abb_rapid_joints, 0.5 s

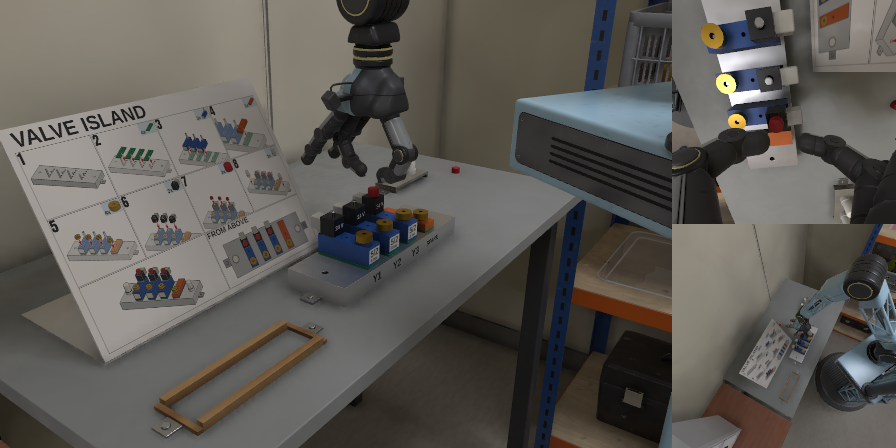R joints -34 31 -5 128 7 21 5, 486 249 120, -1 0 -100, 95 32 -1, 28, tips 0 -27 158, 30 124 158, 0 25 160, -30 122 159. Torso joints 550. Base. Camera -406 702 460, 84 -37 -39, -40 -91 -1
MoveAbsJ [-34.0,31.5,-4.5,128.4,7.1,21.0,4.8], vmax, fine, tool0;
g_MoveTo 28.4;
Set_thumb [0.0,-27.0,157.9];
Set_index [30.3,123.5,157.7];
Set_middle [0.0,24.6,160.2];
Set_ring [-30.3,122.5,159.0];
Set_torso [549.7];
Set_base [0.0,0.0,0.0];

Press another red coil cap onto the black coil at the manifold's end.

MoveAbsJ [-27.8,40.0,-6.0,115.2,9.4,25.4,1.3], vmax, fine, tool0;
g_MoveTo 30.2;
Set_thumb [0.0,-28.0,158.1];
Set_index [30.3,124.1,157.1];
Set_middle [0.0,25.9,159.7];
Set_ring [-30.3,124.4,157.0];
Set_base [0.2,0.0,0.0];
